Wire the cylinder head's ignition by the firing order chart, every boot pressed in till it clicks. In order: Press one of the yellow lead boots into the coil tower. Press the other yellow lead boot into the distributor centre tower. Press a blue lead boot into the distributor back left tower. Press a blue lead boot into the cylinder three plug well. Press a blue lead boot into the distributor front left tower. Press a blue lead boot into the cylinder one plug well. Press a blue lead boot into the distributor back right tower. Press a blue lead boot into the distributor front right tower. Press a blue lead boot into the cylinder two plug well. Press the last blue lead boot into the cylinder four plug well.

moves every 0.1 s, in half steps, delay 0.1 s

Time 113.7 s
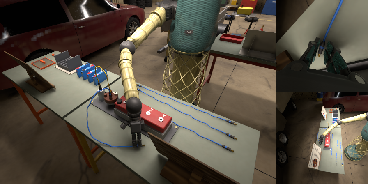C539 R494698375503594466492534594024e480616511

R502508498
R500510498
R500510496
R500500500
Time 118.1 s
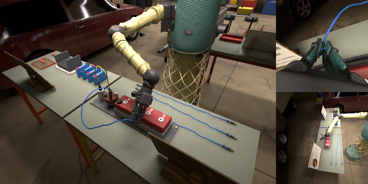C539 R494657387461574445456538582014e461591522

R508476567488492535500
R508480569490492535500e474494533
R508486569489492537500
R507490571487492537500
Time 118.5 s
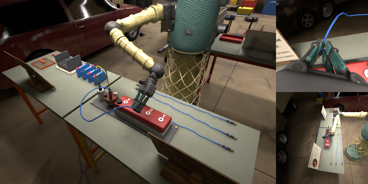C539 R496650401448556436442532575014e454588530

R509494572488492535500
R509496572488492535500
R507500571487492537500
R506508565487492537500
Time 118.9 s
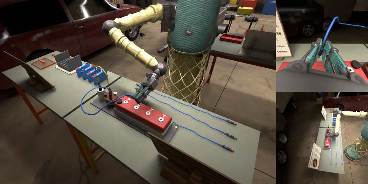C539 R498648417441535427430521568014e450587536

R503518557487492537500
R497532542490492533500
R495542524490494531500
R493544507491496523500
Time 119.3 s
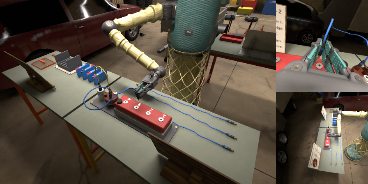C539 R499652430440512421421508561014e448589539

R495542495494496515500
R495532491497498510500
R497524494
R497516496
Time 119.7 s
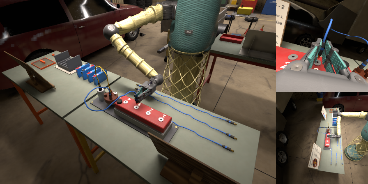C539 R497661430441500419419500559014e451595537

R498508496
R498504498
hold
R500500500
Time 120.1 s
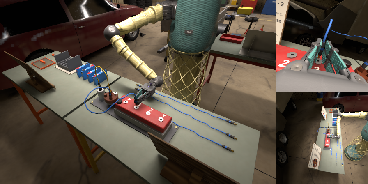C539 R497663429441500419419500559014e451596536

hold
hold
hold
hold
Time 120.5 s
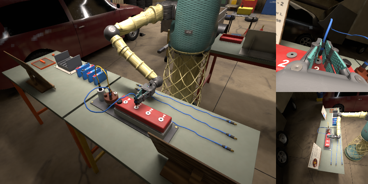C539 R497663429441500419419500559014e451596536

R500502500
R500506502
R500508502
R500510502
R500510502
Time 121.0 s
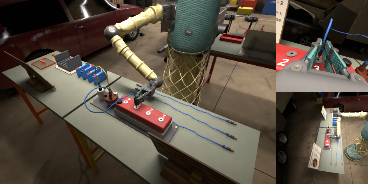C539 R496665429441500419419500559014e451597536

R500510500
R502512500
R502512500
R500512500
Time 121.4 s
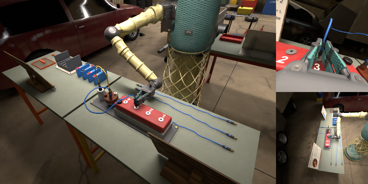C539 R496667429441500419419500559014e452598536

R500512500
R500514500
R500514500
R500516498
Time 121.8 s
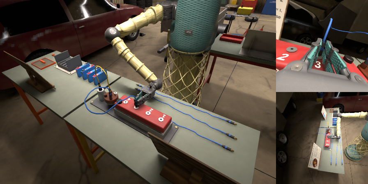C539 R496669430441499419419500559014e452599535

R498520498
R498522498
R498522500
R498524500
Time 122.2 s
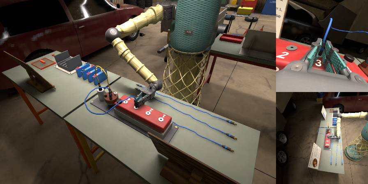C539 R496670430441499419419500559014e453600535

R498502498500500500500
R498502498502500498500
hold
hold
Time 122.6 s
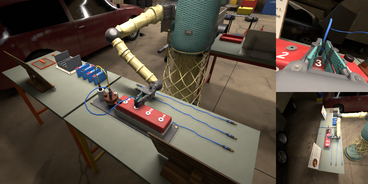C539 R496670430441499419419500559014e453600535

hold
hold
R500502498502498500500
R500500498
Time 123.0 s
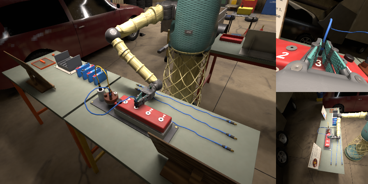C539 R496670430441499419419500559014e453600535

R500496498
hold
hold
R500496500
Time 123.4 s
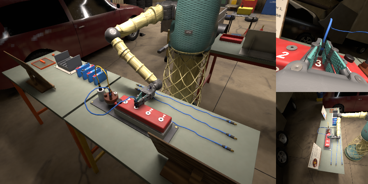C539 R496670429441500419419499559014e452600536

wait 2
R500498500500500502510
hold
R503498504
R509500511
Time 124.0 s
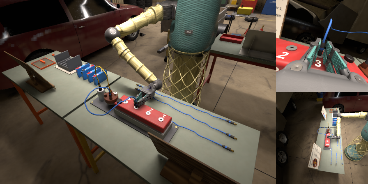C539 R496670429442500419419499558024e452599536

R516498520504498500500
R523494529510494503500
R526490535515490506500
R525488539523488507500
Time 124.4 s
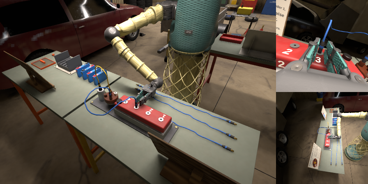C539 R499669434443502418418496557024e451598537

R517488540527484507500
R511490542531482510503
R499494542531482510503
R491496543531480510500
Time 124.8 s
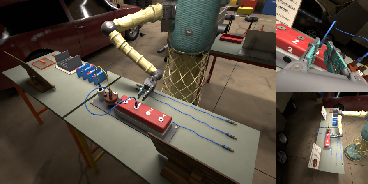C539 R503667443453516413413481544026e446588543

R483498542533480510500
R479500542533482510500
R477502542533482510500
R475502539533480508504
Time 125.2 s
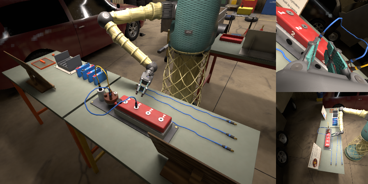C539 R500666452463533413410465525027e440575554

R473502539531482508500
R473504539531482510500
R473506539533482510500
R473508539533482510504
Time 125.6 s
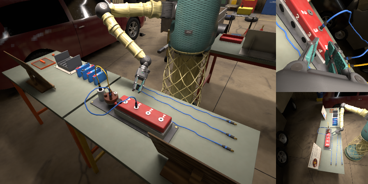C539 R495667461473551418411455502031e436562565

R473510537533482510500
R471512537533482510500
R474516535533482510500e524420487
R476522533533482510500e532418470
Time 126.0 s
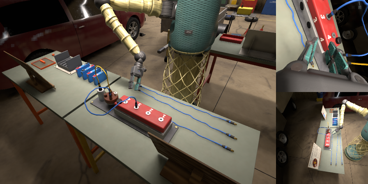C539 R489669470479567429416451478035e437548570

R478528530535482510500e540424452
R481532526535482510500e550428434
R481536520533482510500e561434415
R482542514533482510500
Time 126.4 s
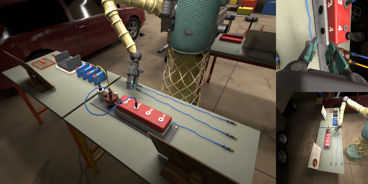C539 R484676477483581445424453454035e444532562

R485544508533482512500
R488546503533482512500
R490544499529484510500
R491542495523488509500
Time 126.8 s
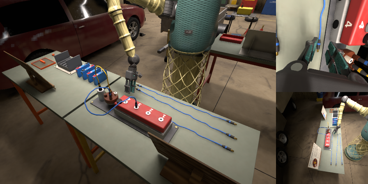C539 R480686479483591463436461434035e461523539

R491536493517492506500
R493530495512494503500
R497518496
R498510498
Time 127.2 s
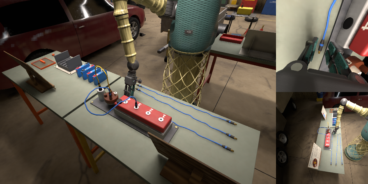C539 R478694478482595474443468425035e474523522

hold
hold
hold
hold
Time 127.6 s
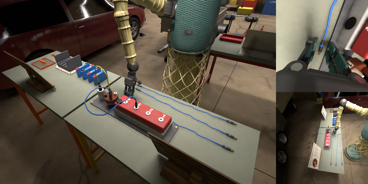C539 R478695478482595474443468424035e475524521

R500500500500500500494
R500504500
R500508498502500500492
R498510498
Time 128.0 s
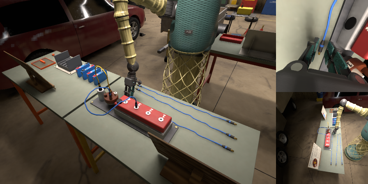C539 R478696478482595474443468424029e475525521

R498510496500498500500
R498510498
R498508498
R498510498
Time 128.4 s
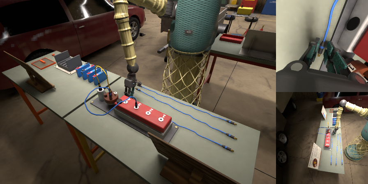C539 R478698477482595475443469424024e475527520

R500510496
R500510498
R498508498
R498510498
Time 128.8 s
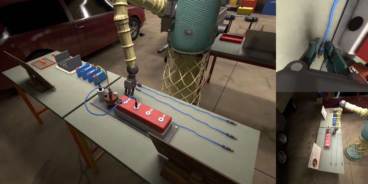C539 R477700477482595475443469424024e474529519

R500500500
hold
hold
hold
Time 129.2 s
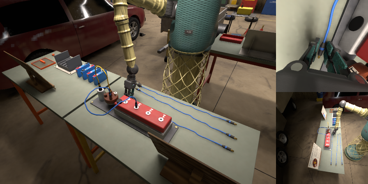C539 R477700477482595475443469424024e474529519

hold
hold
R500502500
R500502500500500502477
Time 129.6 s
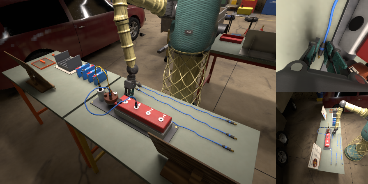C539 R477700477482595475443469424024e474529519

R500504500
hold
hold
R502502502
R502492502
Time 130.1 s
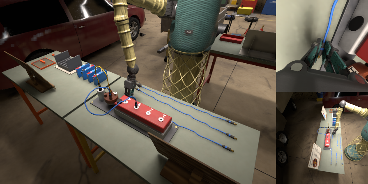C539 R477700476481595474444468424014e474529519

R502482502
R500470500
R500464500
R500462498
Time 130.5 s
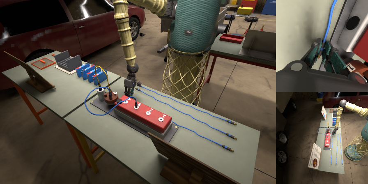C539 R477697477481595474444468424014e475526520

R502468498
R502480500
R500494500
hold
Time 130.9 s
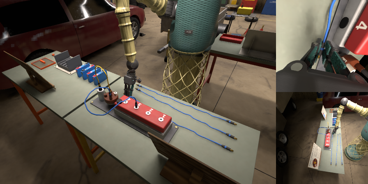C539 R477690477481595475444468424014e479519521

hold
R500494500498502498500
R502488500494504497500
R502482502488508497500
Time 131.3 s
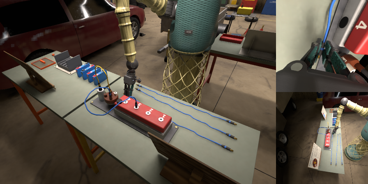C539 R477690476481595474443468424014e478519522

R500478502481512494500
R500474504475514491500e410518596
R500470504469516490500e418522597
R502470504467518490500e419530601
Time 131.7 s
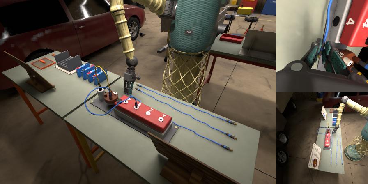C539 R477685477483592464436462434014e464521536

R501470506467518490500e414548612
R499470508467518490500e413562622
R499472510467520488500e418572627
R499472512467520488500e428580626
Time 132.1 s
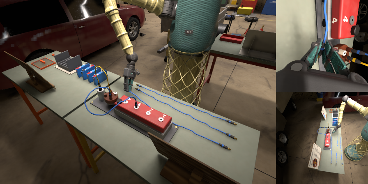C539 R477678478483582445424453454014e447529559

R499472512467518490500e441582618
R501472512467518490500e452582609
R498472514467518490500e464582600
R496472514467518490500e470576595
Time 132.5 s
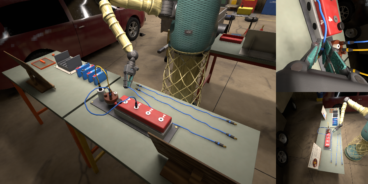C539 R476672481480569430415452478014e434545584

R494474513467518490500e480574580
R491474509467520490500e486566565
R488476503469520490500e490556549
R487480494469518490500
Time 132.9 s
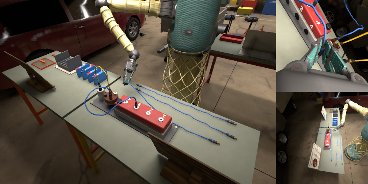C539 R475666483473552419410456502014e430560601

R483484488467518492500
R482488484467518492500
R480492479467518490500
R481496477469520490500
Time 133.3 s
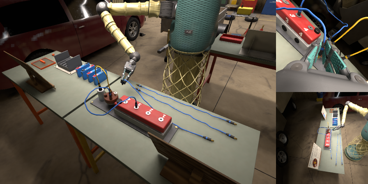C539 R471662481464534413409466524014e429570604

R485498476469520490500
R485500474467520490500
R483500476469518492500
R483500476471518492500
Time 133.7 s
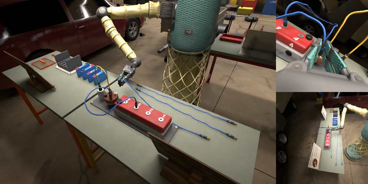C539 R466661476453516413412482544014e429577595

R483502478473518491500
R485502478479514493500
R487502476484508496500
R486502480490506497500
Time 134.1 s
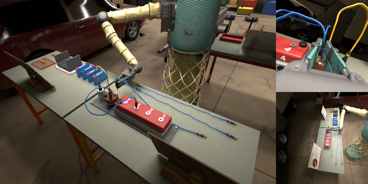C539 R462662471443503418418497557014e431584585

R488502484
R492500487
R497500492
hold
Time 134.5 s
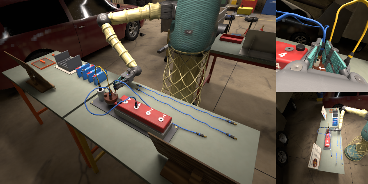C539 R459662467441500419419501559014e431585582

R500500500
hold
hold
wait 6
R500502500
